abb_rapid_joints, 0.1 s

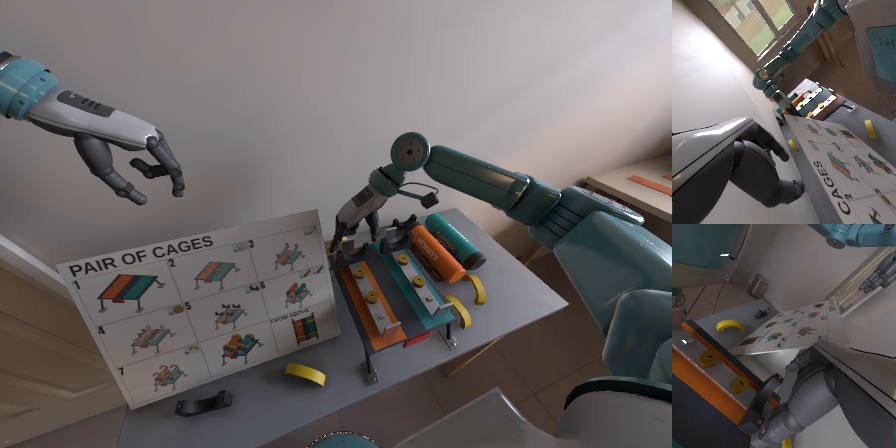R joints 73 53 -60 103 102 -74 -45, 466 -189 947, 0 0 -100, 3 100 0, 62, tips 15 -6 125, 15 100 126, 6 44 74. L joints 111 37 -78 82 121 -82 -38, 513 122 1133, 0 0 -100, -3 100 0, 19, tips 16 -22 124, 16 -70 125, 7 -43 74. Torso joints 270. Base. Head -21 43. Camera 160 -29 1329, 68 -26 -69, -35 -94 0
T_ROB_R: MoveAbsJ [73.0,53.3,-60.1,103.1,102.5,-74.2,-44.6], vmax, fine, tool0;
T_ROB_R: g_MoveTo 62.3;
T_ROB_R: Set_thumb [15.3,-5.6,124.7];
T_ROB_R: Set_index [14.7,99.9,125.5];
T_ROB_R: Set_middle [6.2,43.5,73.6];
T_ROB_L: MoveAbsJ [110.9,36.7,-77.7,81.6,120.7,-81.6,-38.3], vmax, fine, tool0;
T_ROB_L: g_MoveTo 19.3;
T_ROB_L: Set_thumb [15.8,-22.5,124.0];
T_ROB_L: Set_index [15.7,-70.5,125.2];
T_ROB_L: Set_middle [6.6,-43.1,73.6];
Set_torso [269.8];
Set_base [0.0,0.0,0.0];
Set_head [-20.7,43.4];

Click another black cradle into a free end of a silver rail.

T_ROB_R: MoveAbsJ [73.8,53.3,-60.7,103.0,102.9,-74.1,-44.6], vmax, fine, tool0;
T_ROB_R: g_MoveTo 63.1;
T_ROB_R: Set_thumb [15.2,-6.1,124.7];
T_ROB_R: Set_index [14.8,99.8,125.8];
T_ROB_R: Set_middle [6.2,43.5,74.3];
T_ROB_L: g_MoveTo 19.4;
T_ROB_L: Set_thumb [15.8,-22.4,123.9];
T_ROB_L: Set_index [15.5,-70.9,125.2];
T_ROB_L: Set_middle [6.6,-43.1,73.8];
Set_base [0.1,0.1,0.0];
